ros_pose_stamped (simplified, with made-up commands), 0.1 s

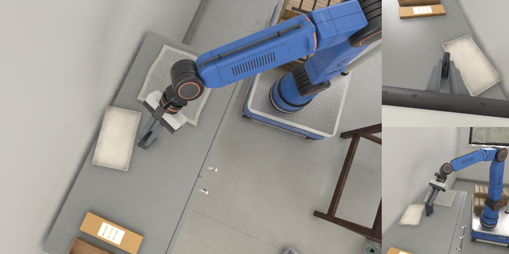R 802 -640 105, 64 -31 -70, -44 -90 0, 16. Camera 849 -472 980, -15 -4 -99, -32 95 1
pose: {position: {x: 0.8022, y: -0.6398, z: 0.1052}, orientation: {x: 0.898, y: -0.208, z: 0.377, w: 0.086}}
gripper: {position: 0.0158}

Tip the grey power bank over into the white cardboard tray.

pose: {position: {x: 0.7818, y: -0.6416, z: 0.1048}, orientation: {x: 0.877, y: -0.285, z: 0.368, w: 0.119}}
gripper: {position: 0.0009}
